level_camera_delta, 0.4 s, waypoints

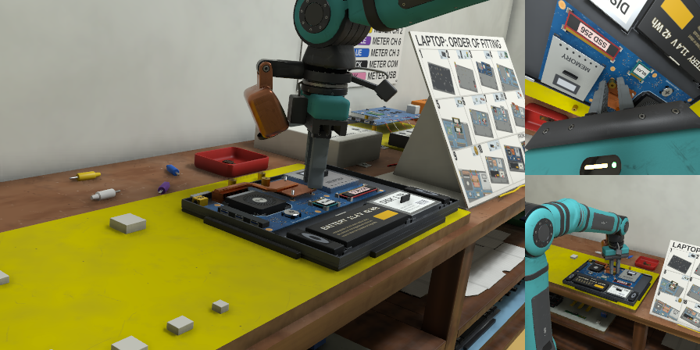R 95 230 853, 0 100 0, 14 0 -99, 18. Camera 1086, 3 27 96, 100 -10 0

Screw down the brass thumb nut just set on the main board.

R500500500500385500500
